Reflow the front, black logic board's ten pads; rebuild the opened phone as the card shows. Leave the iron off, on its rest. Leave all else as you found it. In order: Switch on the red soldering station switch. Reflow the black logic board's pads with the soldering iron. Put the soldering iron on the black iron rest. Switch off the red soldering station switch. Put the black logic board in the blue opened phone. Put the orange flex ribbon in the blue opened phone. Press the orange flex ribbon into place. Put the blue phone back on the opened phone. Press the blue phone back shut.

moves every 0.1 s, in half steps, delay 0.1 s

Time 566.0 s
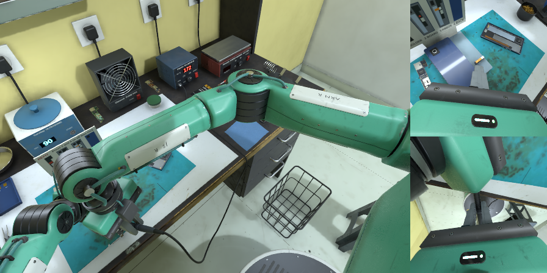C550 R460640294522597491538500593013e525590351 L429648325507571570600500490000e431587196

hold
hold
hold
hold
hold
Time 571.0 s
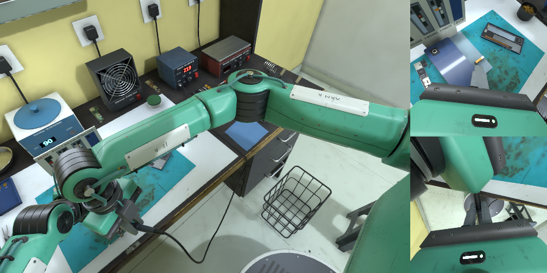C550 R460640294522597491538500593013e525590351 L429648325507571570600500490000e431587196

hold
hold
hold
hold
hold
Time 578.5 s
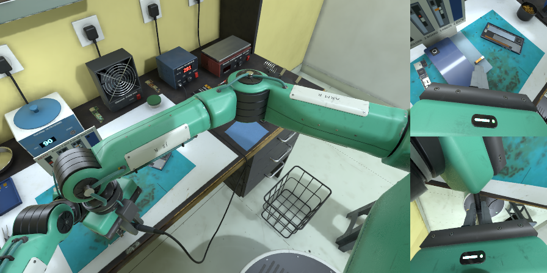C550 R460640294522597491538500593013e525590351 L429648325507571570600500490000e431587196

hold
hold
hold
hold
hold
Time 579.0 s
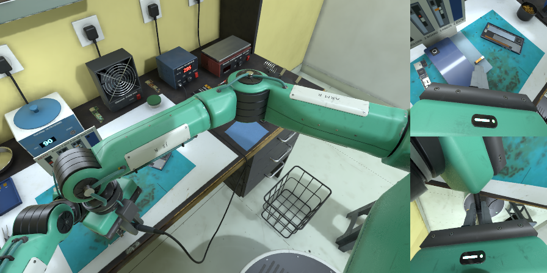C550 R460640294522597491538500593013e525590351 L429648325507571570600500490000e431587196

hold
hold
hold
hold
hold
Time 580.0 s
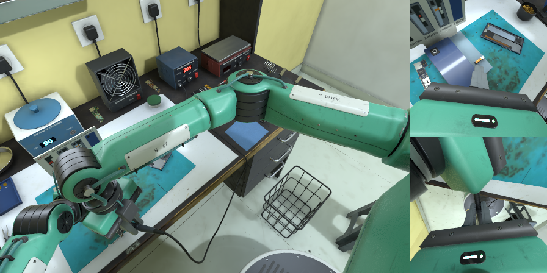C550 R460640294522597491538500593013e525590351 L429648325507571570600500490000e431587196

R504492502
R505496503
R504500502
R504502502
R503502499
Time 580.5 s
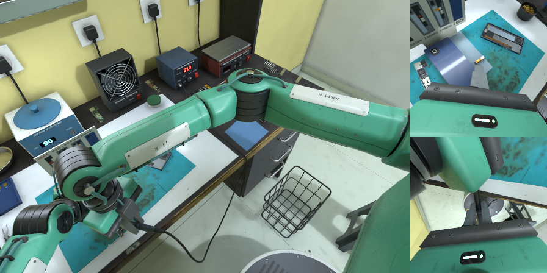C550 R460640295522597491538500593013e525590351 L429648325507571570600500490000e431587196

hold
hold
R504498500498500499500
hold
R502498501
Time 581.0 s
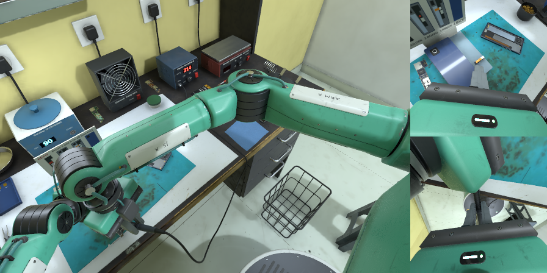C550 R460640294522597491538500593013e525590351 L429648325507571570600500490000e431587196

hold
hold
hold
hold
hold
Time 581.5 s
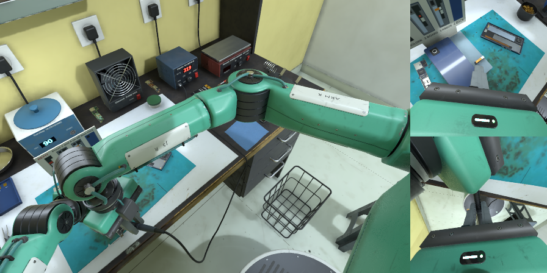C550 R460640294522597491538500593013e525590351 L429648325507571570600500490000e431587196

hold
hold
hold
hold
hold
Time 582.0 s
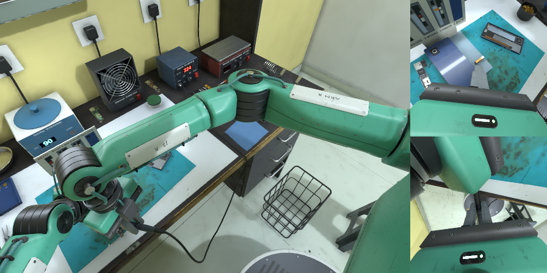C550 R460640294522597491538500593013e525590351 L429648325507571570600500490000e431587196

hold
hold
hold
hold
hold
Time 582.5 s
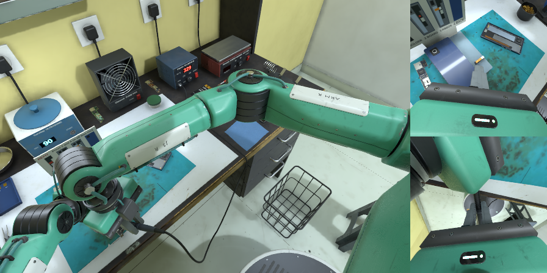C550 R460640294522597491538500593013e525590351 L429648325507571570600500490000e431587196

hold
hold
hold
hold
hold
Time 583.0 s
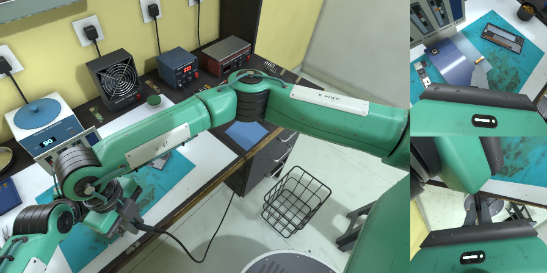C550 R460640294522597491538500593013e525590351 L429648325507571570600500490000e431587196

hold
hold
hold
hold
hold
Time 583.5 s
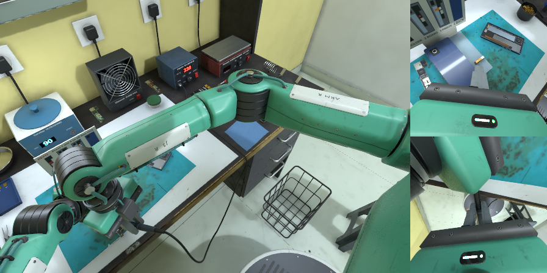C550 R460640294522597491538500593013e525590351 L429648325507571570600500490000e431587196

hold
hold
hold
hold
hold
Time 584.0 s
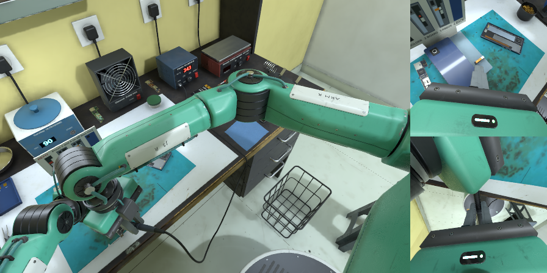C550 R460640294522597491538500593013e525590351 L429648325507571570600500490000e431587196

R504496500
R504492500
R506492496
R509496496
R509500496
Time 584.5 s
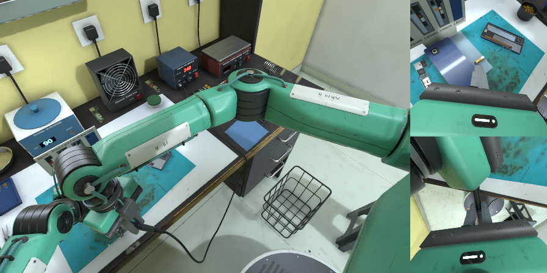C550 R461639294522597491538500593013e526590352 L429648325507571570600500490000e431587196

R505504498
hold
hold
hold
hold
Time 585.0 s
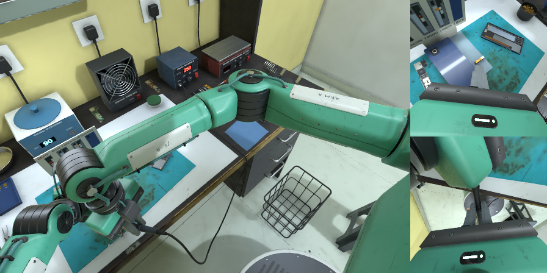C550 R461640294522597490538500593013e526590352 L429648325507571570600500490000e431587196

hold
hold
hold
hold
hold
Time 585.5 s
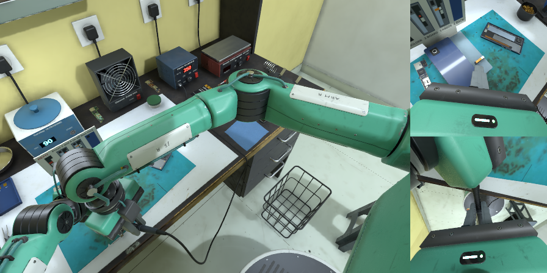C550 R461640294522597490538500593013e526590352 L429648325507571570600500490000e431587196

hold
hold
hold
hold
hold
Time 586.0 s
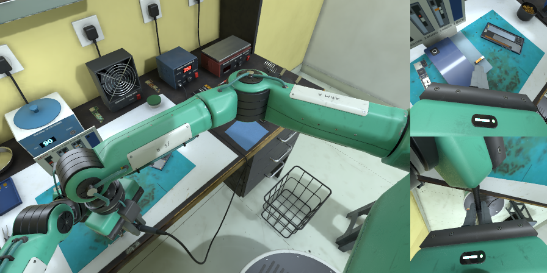C550 R461640294522597490538500593013e526590352 L429648325507571570600500490000e431587196

R502494501
R502492501
hold
R500496500
R500500500
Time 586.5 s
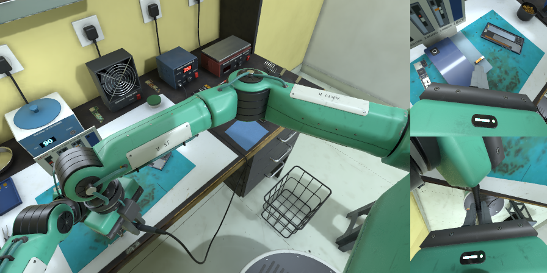C550 R461639294522597491538500593013e526590352 L429648325507571570600500490000e431587196

R503504499
hold
hold
R502498501
hold
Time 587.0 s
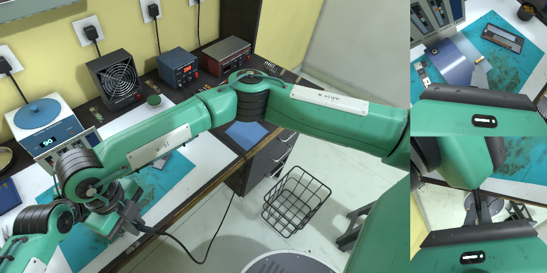C550 R461640294522597490538500593013e525590352 L429648325507571570600500490000e431587196

hold
hold
hold
hold
hold
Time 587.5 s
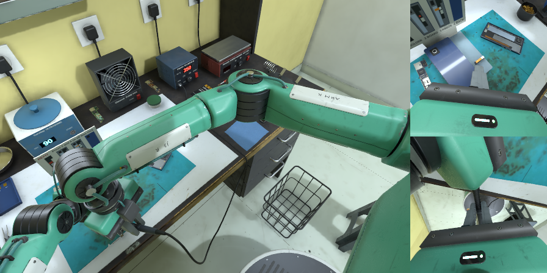C550 R461640294522597491538500593013e525590352 L429648325507571570600500490000e431587196

hold
hold
hold
hold
R503496499
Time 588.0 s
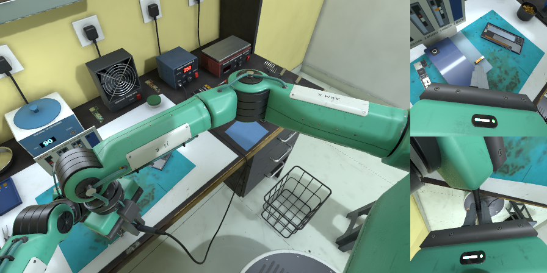C550 R461640294522597491538500593013e525590352 L429648325507571570600500490000e431587196

R504492500
hold
R504496502
R504502502
R502504501
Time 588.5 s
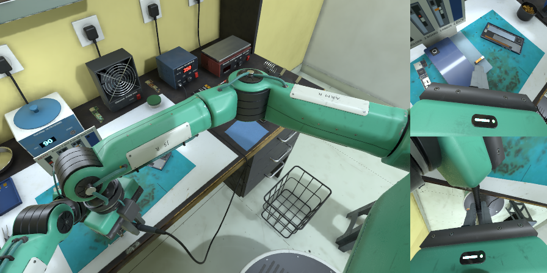C550 R461639294522597491538500593013e526590352 L429648325507571570600500490000e431587196

R503502499
hold
hold
hold
hold
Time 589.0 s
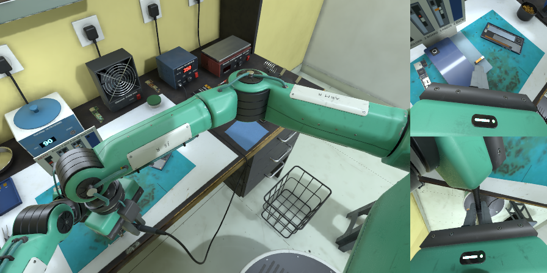C550 R461640294522597491538500593013e526590352 L429648325507571570600500490000e431587196

hold
hold
hold
hold
hold
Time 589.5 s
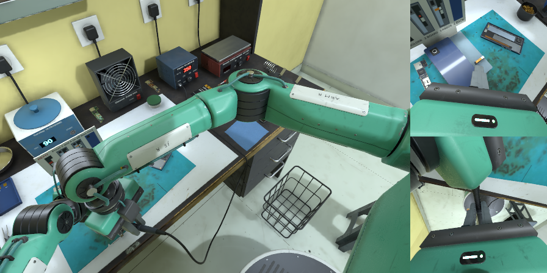C550 R461640294522597491538500593013e526590352 L429648325507571570600500490000e431587196

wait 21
R502496501
R502494501
R503492499
R502496496
R502500496
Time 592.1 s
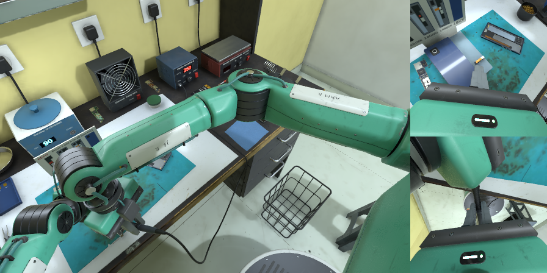C550 R461639294522597491538500593013e526590352 L429648325507571570600500490000e431587196

R503504499
hold
hold
hold
hold
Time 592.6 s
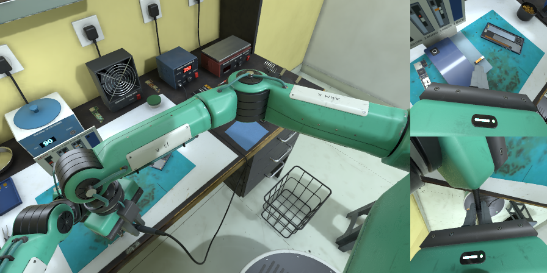C550 R461640293522597491538500593013e525590351 L429648325507571570600500490000e431587196

hold
hold
hold
hold
hold
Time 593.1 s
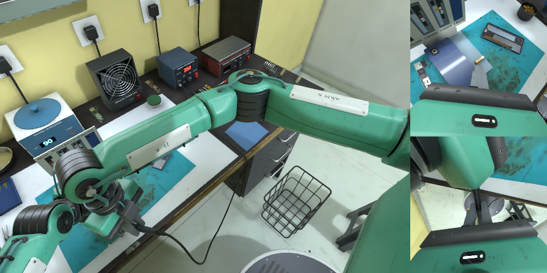C550 R461640294522597491538500593013e525590351 L429648325507571570600500490000e431587196

hold
hold
hold
hold
hold
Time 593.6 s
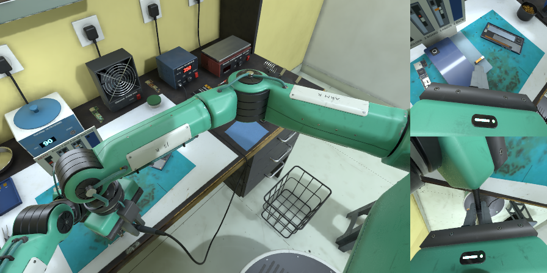C550 R461640294522597491538500593013e525590351 L429648325507571570600500490000e431587196

hold
hold
hold
hold
hold
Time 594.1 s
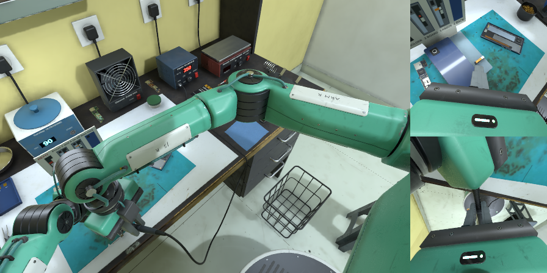C550 R461640294522597491538500593013e525590351 L429648325507571570600500490000e431587196

hold
hold
hold
hold
hold
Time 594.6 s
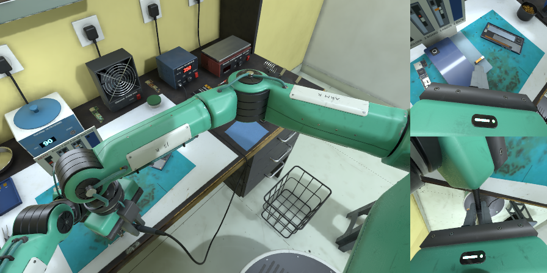C550 R461640294522597491538500593013e525590351 L429648325507571570600500490000e431587196

hold
R502496501
R503494499
R501494498
R502496496
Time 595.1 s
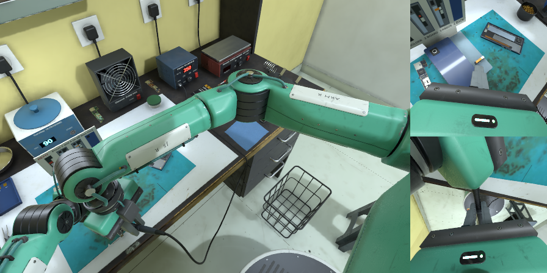C550 R461640293522597491538500593013e525590351 L429648325507571570600500490000e431587196

R501500498
R503502499
hold
hold
hold
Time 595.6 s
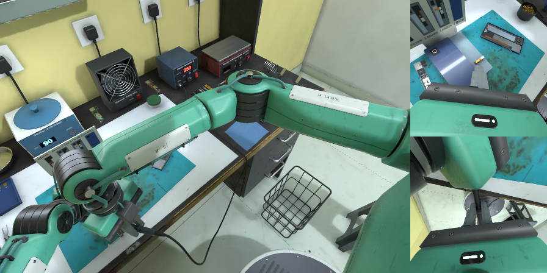C550 R460640293522597491538500593013e525590351 L429648325507571570600500490000e431587196

hold
hold
hold
hold
hold
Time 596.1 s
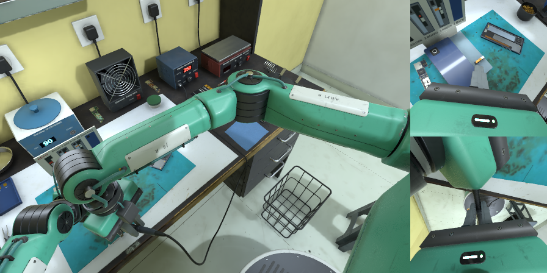C550 R461640293522597491538500593013e525590351 L429648325507571570600500490000e431587196

hold
hold
hold
hold
hold
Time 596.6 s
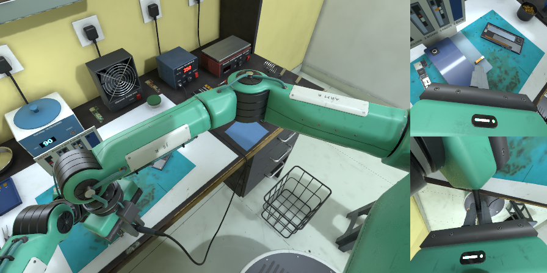C550 R461640293522597491538500593013e525590351 L429648325507571570600500490000e431587196

hold
hold
hold
hold
hold
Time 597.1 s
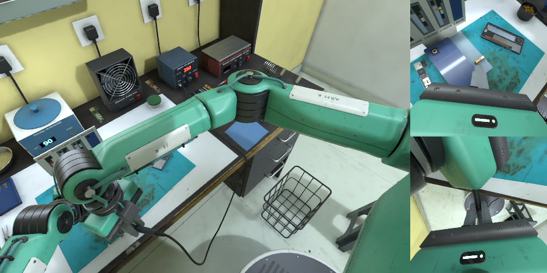C550 R461640293522597491538500593013e525590351 L429648325507571570600500490000e431587196

hold
hold
hold
hold
hold
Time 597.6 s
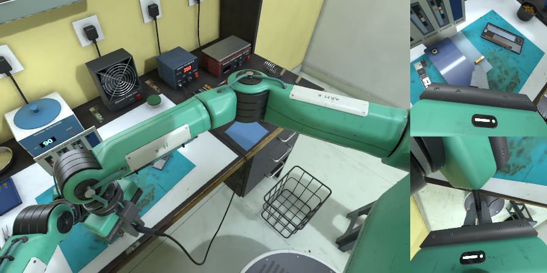C550 R461640293522597491538500593013e525590351 L429648325507571570600500490000e431587196

hold
hold
hold
hold
hold
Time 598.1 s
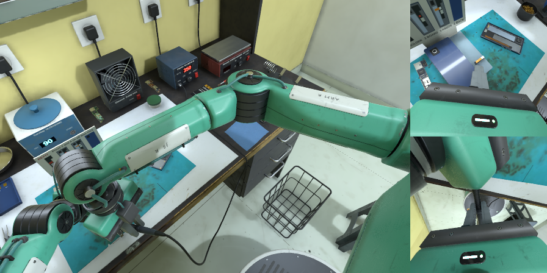C550 R461640293522597491538500593013e525590351 L429648325507571570600500490000e431587196

hold
hold
R503496499
R503494499
hold
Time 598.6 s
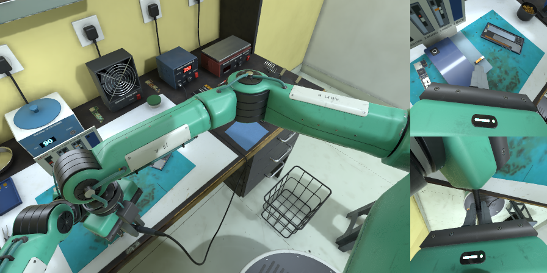C550 R461640293522597490538500593013e525590351 L429648325507571570600500490000e431587196

R501496498
R501500498
R503504499
hold
hold
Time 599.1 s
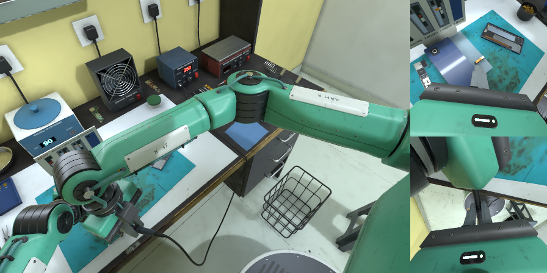C550 R460640293522597491538500593013e525590351 L429648325507571570600500490000e431587196

hold
hold
hold
hold
hold
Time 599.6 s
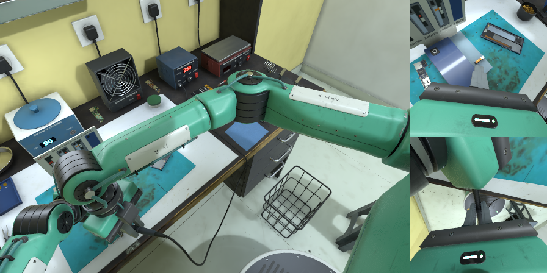C550 R460640293522597491538500593013e525590351 L429648325507571570600500490000e431587196

hold
hold
hold
hold
hold
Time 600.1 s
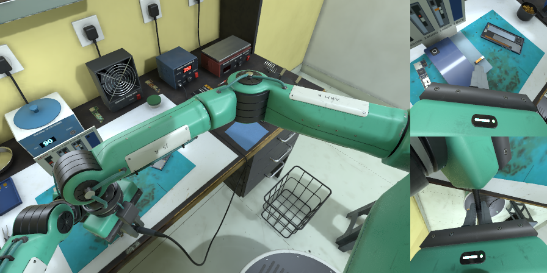C550 R460640293522597491538500593013e525590351 L429648325507571570600500490000e431587196

hold
hold
hold
hold
hold
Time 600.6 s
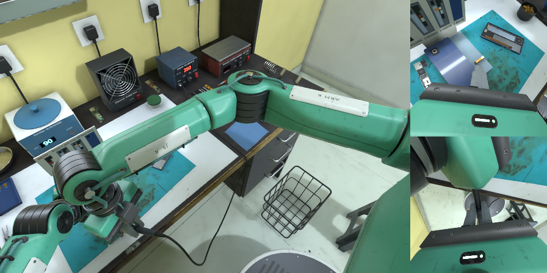C550 R460640293522597491538500593013e525590351 L429648325507571570600500490000e431587196

hold
hold
hold
hold
hold
